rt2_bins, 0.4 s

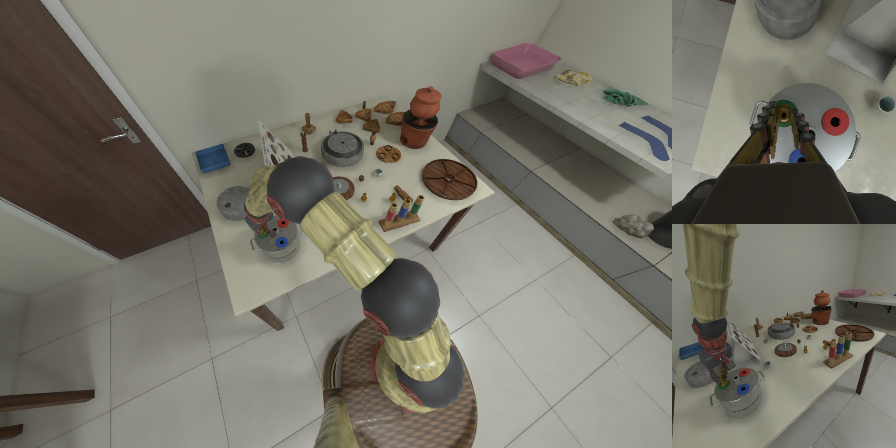R 606 447 954, 29 22 -93, 62 -79 1, 18. Camera 48 190 1825, 53 -6 -85, -11 -99 0

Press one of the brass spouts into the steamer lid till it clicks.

0 127 127 120 128 128 128 255
